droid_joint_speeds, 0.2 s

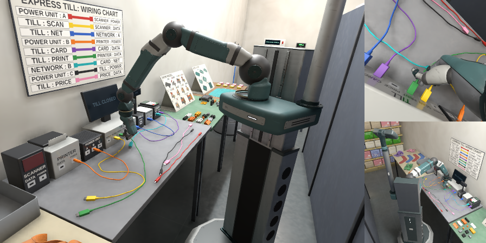R joints 47 65 81 35 -164, 436 -444 840, 27 -53 -80, -36 72 -60, 0, tips 53 53 113, 19 36 115, 5 37 70. Torso joints 752. Base. Camera 757 590 1343, -51 -78 -36, -85 53 5

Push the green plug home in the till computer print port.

[-0.03, -0.16, 0.23, -0.08, 0.03, 1.00, 0.000, 0.000, 0.000, 0.014, 0.038, 0.031, 0.000, 0.000, 0.000, 0.000, 0.002, 0.000, 0.00]
